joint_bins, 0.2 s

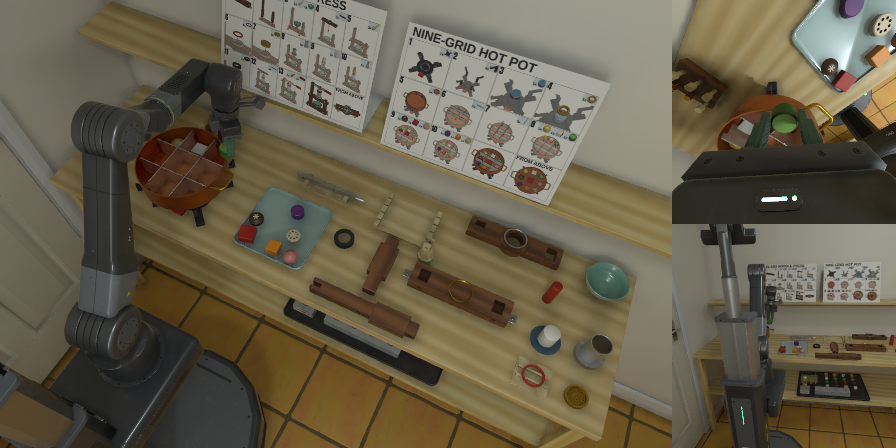R joints -9 44 61 6 80 50, 637 54 212, -10 9 -99, -67 -74 0, 39. Torso joints 441. Base. Camera -96 -641 1336, 48 24 -85, 44 -90 0

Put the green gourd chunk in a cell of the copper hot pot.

116 128 128 129 125 147 79 128 128 128 128
